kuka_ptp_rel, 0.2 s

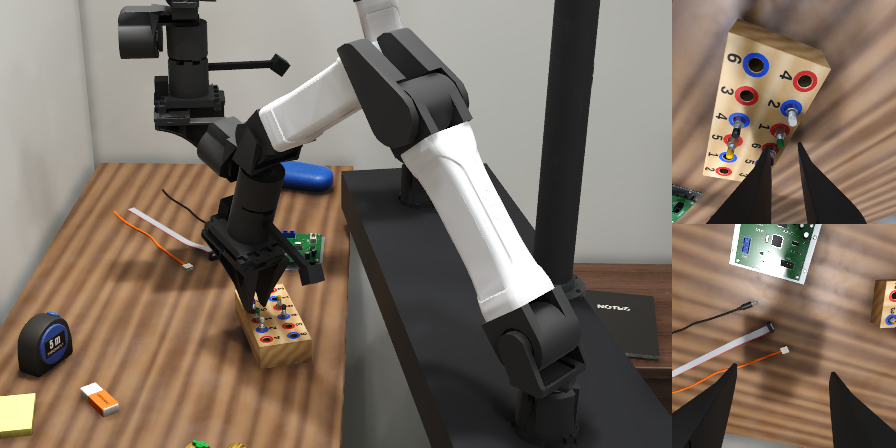R joints -3 15 94 70 89 -3, 359 -319 188, 1 1 -100, 1 100 1, 75. L joints 54 40 85 36 89 -2, 332 -76 65, 18 -27 -94, 83 56 0, 22. Camera 421 1232 784, -13 -90 -42, -99 15 0

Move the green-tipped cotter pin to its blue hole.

L: PTP_REL {A1 0.24, A2 0.49, A3 1.37, A4 -1.52, A5 0.00, A6 0.00}
